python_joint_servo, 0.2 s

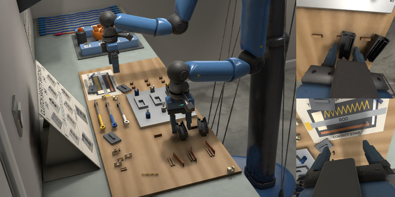R joints 3 16 93 0 -109 -3, 528 -239 94, 0 0 -100, 0 -100 0, 94. L joints 13 -6 112 0 -107 -110, 386 287 52, 0 0 -100, -99 13 0, 45. Torso joints 782. Base. Camera 754 1454 890, -19 -84 -50, -96 26 -8
right.servo_j([0.051, 0.282, 1.626, 0.000, -1.908, -0.051])
right.gripper.move(0.094)
left.servo_j([0.229, -0.102, 1.958, 0.000, -1.859, -1.928])
left.gripper.move(0.045)
torso.move(0.782)
base.move(0.000, 0.000, 0.000)

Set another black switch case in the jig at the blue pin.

left.servo_j([0.226, -0.108, 1.953, -0.005, -1.841, -1.934])
left.gripper.move(0.029)
